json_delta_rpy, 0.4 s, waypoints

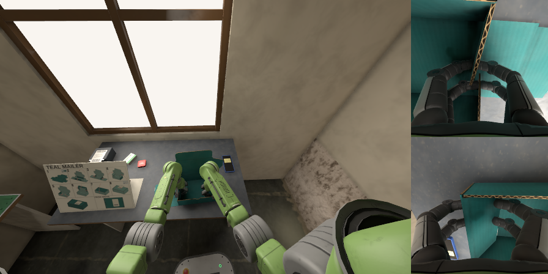R 460 -114 38, 0 -14 -99, 3 99 -14, 41, tips 18 -26 131, 18 31 131, -18 31 130, -18 -27 131. L 505 99 10, -1 -1 -100, -1 100 -1, 0, tips 20 -2 134, 18 -16 140, -18 -7 129, -18 8 129. Base. Camera 112 -11 868, 70 -10 -70, -14 -99 0

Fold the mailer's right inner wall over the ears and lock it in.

{"right": {"position": {"x": 0.2, "y": -7.2, "z": -6.5}, "rotation": {"roll": 2.0, "pitch": 0.1, "yaw": 0.0}, "grip": 0.30, "thumb": {"thumb_x": 0.0, "thumb_y": 2.7, "thumb_z": 0.0}, "index": {"index_x": 0.0, "index_y": -0.7, "index_z": 0.7}, "middle": {"middle_x": 0.0, "middle_y": 0.1, "middle_z": 0.6}, "ring": {"ring_x": 0.0, "ring_y": 7.7, "ring_z": 0.0}}, "left": {"position": {"x": -5.9, "y": 1.4, "z": -10.8}, "rotation": {"roll": 0.6, "pitch": 0.5, "yaw": -0.1}, "thumb": {"thumb_x": 0.1, "thumb_y": -6.5, "thumb_z": -3.9}, "index": {"index_x": 0.0, "index_y": 6.7, "index_z": 0.6}, "middle": {"middle_x": 0.0, "middle_y": 6.8, "middle_z": -3.1}, "ring": {"ring_x": 0.0, "ring_y": -7.0, "ring_z": -3.1}}, "base": {"forward": -0.1, "left": 0.1, "turn_left": 0.0}}
